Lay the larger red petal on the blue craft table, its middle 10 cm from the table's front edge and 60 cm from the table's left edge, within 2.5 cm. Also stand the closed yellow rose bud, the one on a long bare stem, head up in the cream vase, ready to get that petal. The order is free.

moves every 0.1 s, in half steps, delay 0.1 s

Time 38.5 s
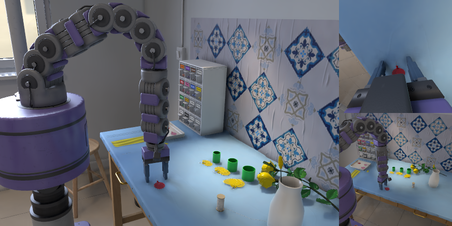C518 R487646493500600500595500530065e487523495

hold
R499496502
hold
hold
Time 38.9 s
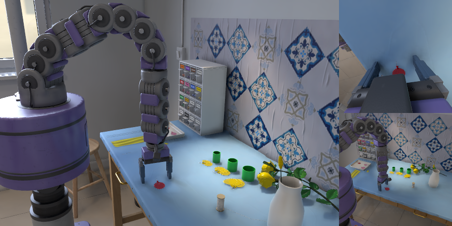C518 R487646493500600500595500530094e487523495

hold
hold
R498488499
R498470499
R498448499
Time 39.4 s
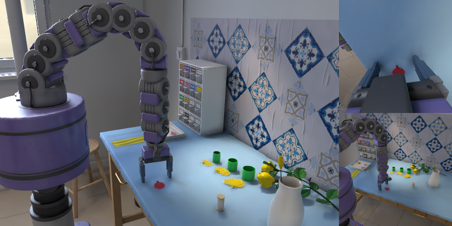C518 R487643493500600500595500530094e486520493

R498426499
R501412502e461424453
R497408503e453426457
R497422503e456440460
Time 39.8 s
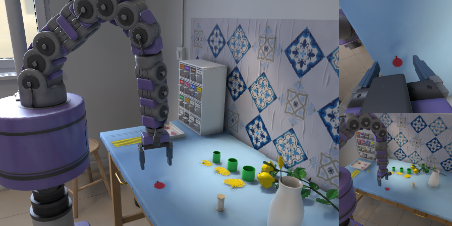C518 R488629492501600500595499530094e481509485

R497444503e467462468
R497466503e480480480
Re492494492
hold
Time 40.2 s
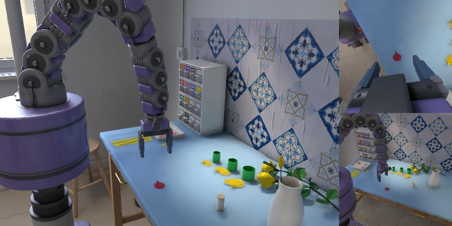C518 R487619493501600500595499530094e473499479

hold
R498496501
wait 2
R499496502
hold
R497496503
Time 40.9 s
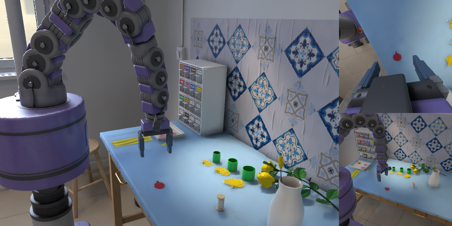C518 R487619493500600500595500530094e473499479

hold
hold
hold
hold
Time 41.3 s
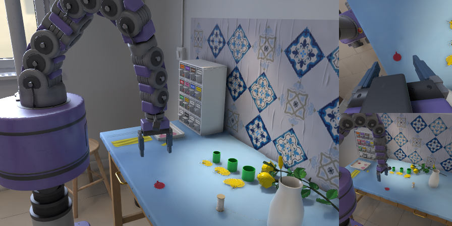C518 R487618493500600500595500530094e473499479

hold
hold
hold
hold
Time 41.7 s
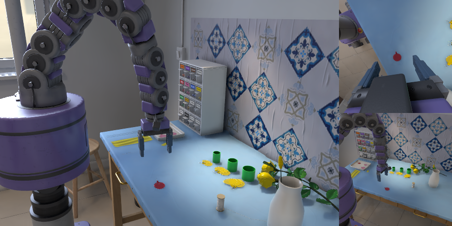C518 R487618493500600500595500530094e473499479

hold
hold
hold
hold
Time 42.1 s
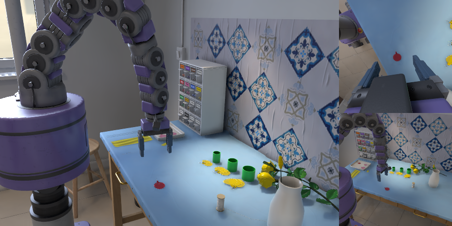C518 R487618493500600500595500530094e473499479

done
